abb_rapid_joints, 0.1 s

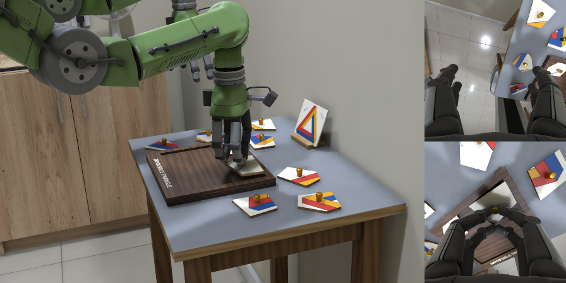R joints -22 -13 50 59 140 118 -73, 452 -46 49, 0 0 -100, -57 -82 0, 7, tips 18 -11 146, 18 12 146, -18 6 144, -18 -6 144. L joints 15 -26 79 52 132 132 -141, 454 296 145, 0 0 -100, 22 -98 0, 126, tips 18 74 147, 18 -74 147, -18 -74 147, -18 74 147. Torso joints 793. Base. Camera 171 -955 462, 24 90 -37, 96 -28 -6
T_ROB_R: MoveAbsJ [-22.2,-13.2,50.5,59.0,140.0,118.3,-72.8], vmax, fine, tool0;
T_ROB_R: g_MoveTo 7.1;
T_ROB_R: Set_thumb [18.4,-11.2,146.2];
T_ROB_R: Set_index [18.4,12.0,146.2];
T_ROB_R: Set_middle [-18.4,6.3,144.3];
T_ROB_R: Set_ring [-18.4,-6.3,144.3];
T_ROB_L: MoveAbsJ [14.8,-26.5,79.0,52.3,131.8,132.2,-140.7], vmax, fine, tool0;
T_ROB_L: g_MoveTo 126.1;
T_ROB_L: Set_thumb [18.4,74.0,146.6];
T_ROB_L: Set_index [18.4,-74.1,146.5];
T_ROB_L: Set_middle [-18.4,-74.1,146.5];
T_ROB_L: Set_ring [-18.4,74.1,146.5];
Set_torso [792.7];
Set_base [0.0,0.0,0.0];

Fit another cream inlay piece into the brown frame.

T_ROB_R: MoveAbsJ [-22.5,-13.5,50.3,59.2,140.3,117.3,-73.9], vmax, fine, tool0;
T_ROB_R: g_MoveTo 0.0;
T_ROB_R: Set_thumb [18.4,-4.4,143.3];
T_ROB_R: Set_index [18.4,1.9,142.1];
T_ROB_R: Set_middle [-18.4,1.5,142.2];
T_ROB_R: Set_ring [-18.4,-1.5,142.1];
Set_base [0.1,-0.1,0.0];
